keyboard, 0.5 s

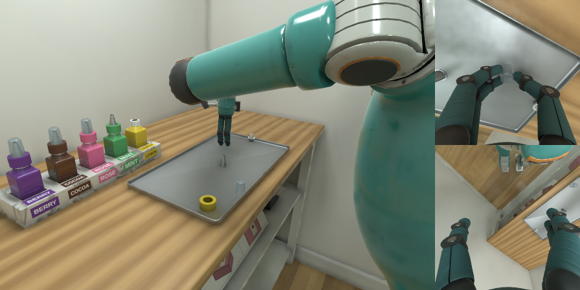R 415 8 702, 0 100 0, -95 0 -31, 126, tips 0 -75 146, 12 74 147, -12 74 147. L 37 337 847, 0 100 0, 18 0 98, 16, tips 0 18 146, 12 -16 147, -12 -13 148. Base. Camera 1170, 1 39 92, 100 -3 0

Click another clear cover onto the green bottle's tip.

L> a6 r18 s3 x16 thumb 0 -7 -3 index 0 5 -2 middle 0 6 -2
